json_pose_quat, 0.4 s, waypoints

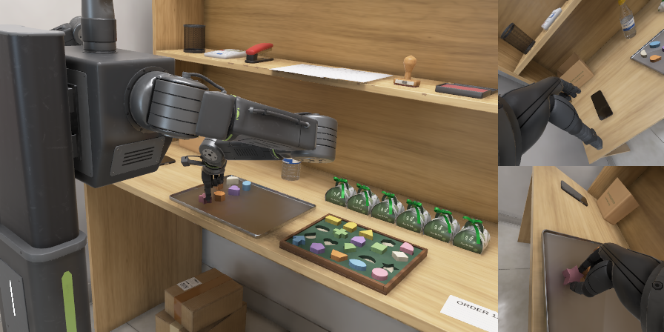R 397 49 37, 0 0 -100, 65 76 0, 9, tips 12 24 105, 13 54 106, 6 37 59, -8 33 53, -17 33 48. L 361 414 281, 0 0 -100, -100 0 0, 81, tips 13 10 103, 18 -89 104, 3 -90 105, -11 -90 102, -24 -88 86. Base. Camera -454 -818 552, 72 61 -33, 66 -75 5
{"right": {"position": [0.397, 0.049, 0.037], "rotation": [0.001, -0.349, -0.937, 0.002], "gripper": 0.009, "thumb": [0.012, 0.024, 0.105], "index": [0.013, 0.054, 0.106], "middle": [0.006, 0.037, 0.059], "ring": [-0.008, 0.033, 0.053], "little": [-0.017, 0.033, 0.048]}, "left": {"position": [0.361, 0.414, 0.281], "rotation": [0.002, 0.707, -0.707, 0.000], "gripper": 0.081, "thumb": [0.013, 0.010, 0.103], "index": [0.018, -0.089, 0.104], "middle": [0.003, -0.090, 0.105], "ring": [-0.011, -0.090, 0.102], "little": [-0.024, -0.088, 0.086]}, "base": [0.000, 0.000, 0.000]}

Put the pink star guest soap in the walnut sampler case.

{"right": {"position": [0.403, -0.018, 0.063], "rotation": [0.002, -0.415, -0.910, 0.003], "gripper": 0.000, "thumb": [0.013, 0.032, 0.103], "index": [0.014, 0.045, 0.104], "middle": [0.006, 0.037, 0.055], "ring": [-0.008, 0.033, 0.051], "little": [-0.017, 0.033, 0.046]}}
